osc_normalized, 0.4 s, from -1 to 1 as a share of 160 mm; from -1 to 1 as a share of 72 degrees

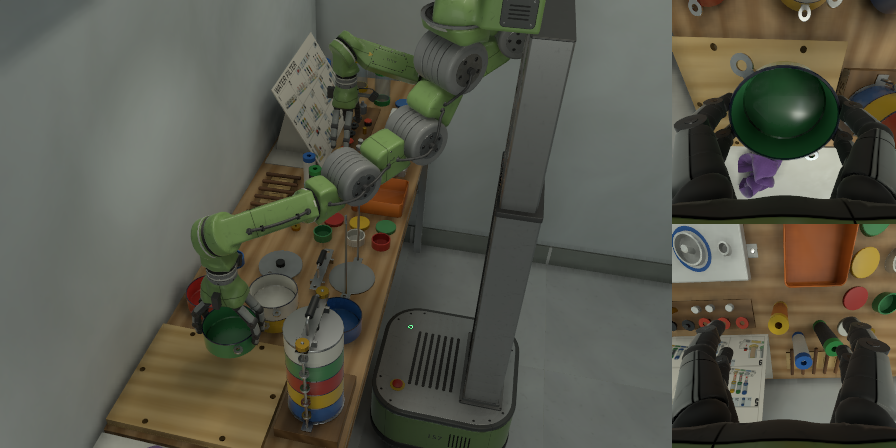R 381 -143 190, 0 0 -100, 0 100 0, 126, tips 18 -74 147, 18 74 147, -18 74 147, -18 -74 147. L 444 615 155, 0 0 -100, -100 0 0, 105, tips 19 61 147, 18 -60 147, -18 -60 147, -18 61 147. Base. Camera -18 1495 1224, 20 -75 -63, -97 -25 -1

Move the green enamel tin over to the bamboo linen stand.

[0.010, 0.005, -0.003, 0.000, 0.000, 0.000, -1.00, 0.000, 0.000, 0.000, 0.000, 0.000, 0.000, 0.000, 0.000, 0.000, 0.000, 0.000, 0.000, -0.144, -0.014, -0.427, 0.000, 0.000, 0.000, -0.43, 0.000, 0.000, 0.000, 0.000, 0.000, 0.000, 0.000, 0.000, 0.000, 0.000, 0.000, 0.000, -0.001, 0.000, 0.000]
